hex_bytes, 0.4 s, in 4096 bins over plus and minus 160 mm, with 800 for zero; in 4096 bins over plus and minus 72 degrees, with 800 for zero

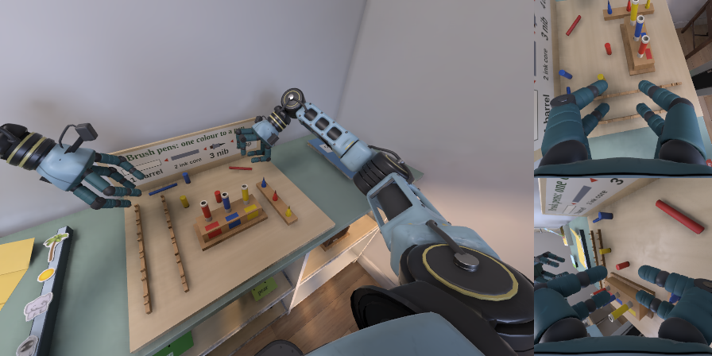R -75 339 479, -71 65 -29, 58 76 29, 33, tips 19 -25 109, 19 25 109, -19 24 110, -19 -24 109. L -299 286 285, 57 79 22, 36 0 -93, 39, tips 19 28 131, 19 -28 131, -19 -28 131, -19 28 131. Base. Camera 469, 0 67 75, 100 0 0

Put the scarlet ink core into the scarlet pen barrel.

9B59678C37228A447BB4C800800800800800800800800800800800800800800800800800800A5D800800800800800800800800800800800800800800800
